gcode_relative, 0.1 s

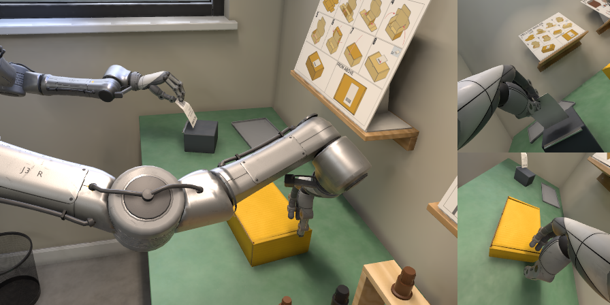R 770 -189 938, -12 -5 -99, 21 97 -7, 44, tips 14 21 134, 25 80 135, 7 81 135, -11 82 132. L 582 458 978, 71 -22 -67, -64 21 -74, 0, tips 18 -46 133, 24 -58 134, 6 -59 134, -11 -55 131. Base. Camera 455 -781 1495, 21 84 -51, 97 -23 3

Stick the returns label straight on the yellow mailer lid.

T1 G91 G1 X0.0 Y0.0 Z0.0 A0.0 B0.0 C0.0 S43.9
T2 G91 G1 X-0.5 Y-0.5 Z3.0
T2 M100 (ring) 0.0 1.3 0.6
